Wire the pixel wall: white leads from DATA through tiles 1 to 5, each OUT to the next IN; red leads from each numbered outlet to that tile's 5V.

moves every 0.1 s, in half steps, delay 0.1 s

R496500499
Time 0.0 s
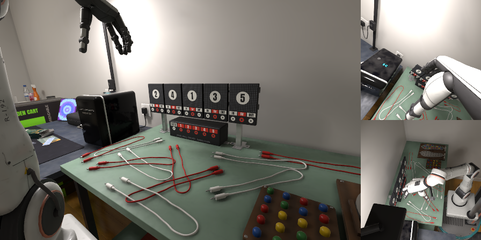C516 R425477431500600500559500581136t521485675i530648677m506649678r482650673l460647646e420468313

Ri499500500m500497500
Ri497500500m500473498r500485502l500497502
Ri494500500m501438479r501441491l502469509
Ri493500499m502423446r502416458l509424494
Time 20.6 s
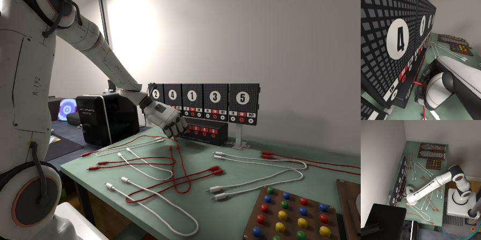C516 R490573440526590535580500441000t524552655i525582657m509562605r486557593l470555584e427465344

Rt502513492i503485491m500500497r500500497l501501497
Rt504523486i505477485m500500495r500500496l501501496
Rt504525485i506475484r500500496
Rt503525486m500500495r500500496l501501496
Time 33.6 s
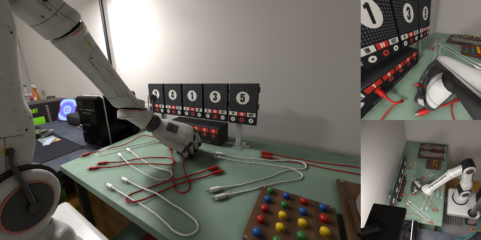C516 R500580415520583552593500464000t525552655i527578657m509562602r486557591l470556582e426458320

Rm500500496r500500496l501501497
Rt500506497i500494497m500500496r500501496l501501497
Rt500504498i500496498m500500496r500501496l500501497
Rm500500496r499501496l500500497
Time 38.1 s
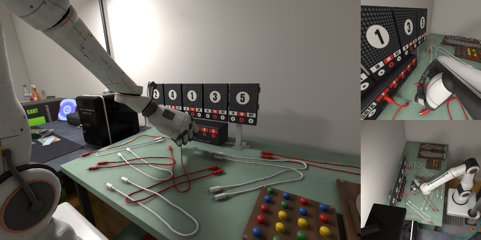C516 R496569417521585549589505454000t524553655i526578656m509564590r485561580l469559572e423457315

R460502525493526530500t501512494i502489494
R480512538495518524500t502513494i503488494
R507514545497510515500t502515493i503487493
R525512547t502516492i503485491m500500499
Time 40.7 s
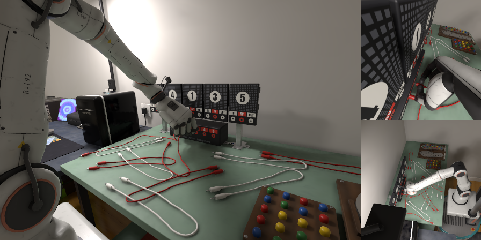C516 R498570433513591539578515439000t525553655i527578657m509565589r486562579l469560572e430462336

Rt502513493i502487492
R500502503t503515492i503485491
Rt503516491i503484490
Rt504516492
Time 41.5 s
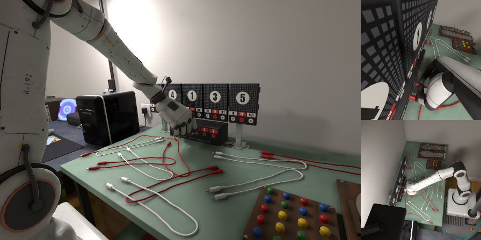C516 R498571434513591540578515439000t524553655i526578657m509565589r486562579l469560572e430462337

R501498506
R503498507
R503498510
R503498510
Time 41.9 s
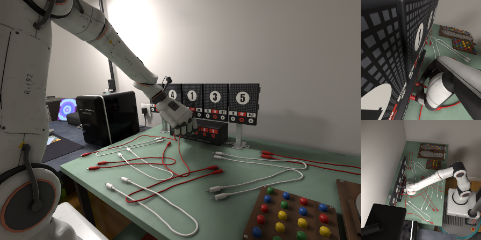C516 R499571434513591539578515439000t524554655i526579657m509565589r486562579l469560572e431463337

hold
hold
R501498506
hold
hold
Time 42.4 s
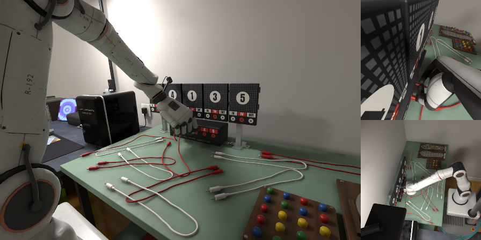C516 R499571435513591539578515439000t523554655i526579657m509565589r486562579l469560572e431463338

hold
hold
R497498500500500500500t502509496i502491495
R495500497t499500500i500499500l500500501
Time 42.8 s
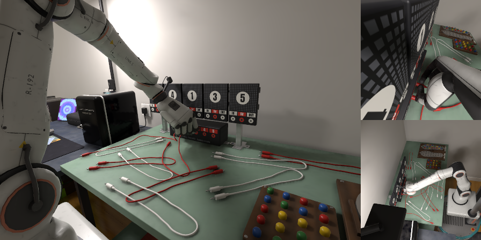C516 R499571435513591539578515439000t523554655i526579657m509565589r486562579l469560572e431463338

Rt500499500i500501500l500500501
Rt500498500i500502500l501500500
R495502497502500504500t500498500i500503500l501500500
R495504497507498507500t500497500i500503500
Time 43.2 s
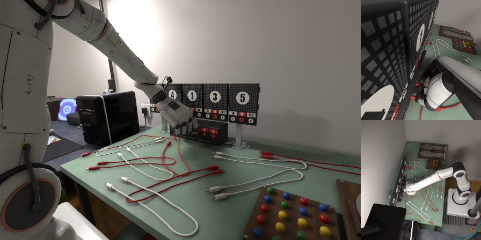C516 R499570435513591540578516439000t523552655i526580657m509565589r486562579l468560572e431463338

R495508497511496513500i499503500
R493510495511496515500
R493508495511496513500m500499502r500499501l500499501
R493504495509498509500m500498507r500500504l500500503
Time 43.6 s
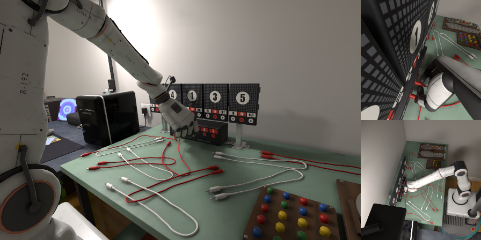C516 R498572434503588546577528442003t523550655i525584657m509565589r486562579l469560572e431462334

R495502497504500505500t501500500m500499508r500497508l501497507
Rm500499510r500499506l501499505
R497500500i500500499m500498506r500497508l501497507
Rm500498506r500497505l501499505
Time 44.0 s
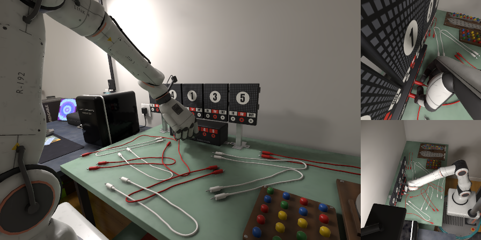C516 R497572434500587549576532443003t524549655i525584657m509562599r486560587l469557578e431461332

Rt500503500i500496500m500500505r500498506l501498506
Rt501505500i501495500
Rt500505500
Rt500500499i500498499
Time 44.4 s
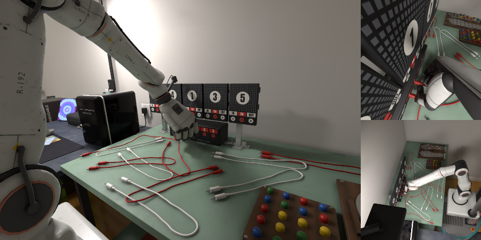C516 R497572434500587549576532443000t524552655i525582657m509561604r486557593l469555585e431461332

Rt501509495i502489494m500500498r500500498l501501498
Rt503520488i504480487m500500495r500500496l501501496
Rt504527484i506474483r500500496
Rm500500495r500500496l501501496
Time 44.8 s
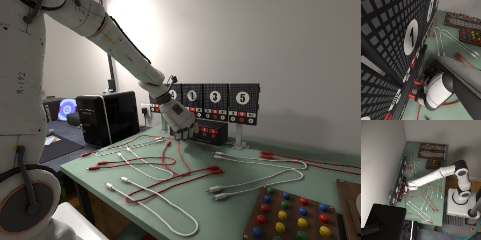C516 R497572434500587549576532443000t524553654i526580656m509562603r486557592l470556583e431461332

Rt504525486m500500496r500500496l501501496
Rm500500496r500501496
Rm500500496r500501496l500501497
Rm500500496r500501496l500501497
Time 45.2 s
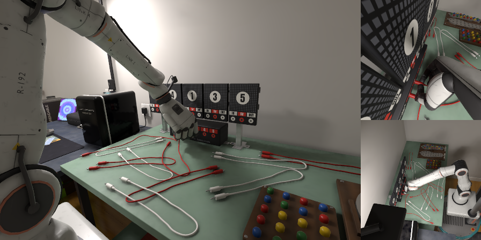C516 R497573434500587549576532443000t525554653i526580656m509562596r486558586l470557578e431461332

Rm500500496r500501496l500501497
Rm500501496r500501496l500501497
R496498499
Rm500502498r499502498l500501498
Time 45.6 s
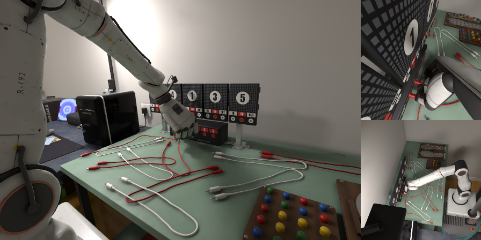C516 R497572434500587549576532443000t525554653i526580656m510562591r486559581l469559574e431461332

hold
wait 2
R497496500
R499494504
R501494508
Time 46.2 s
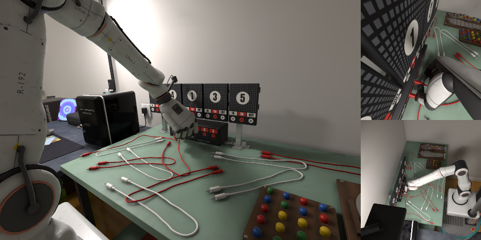C516 R497572434500587549576532443000t525554653i526580656m510564590r486560580l469559573e431461332

R503494512
R506494516
R507494517
R507492517
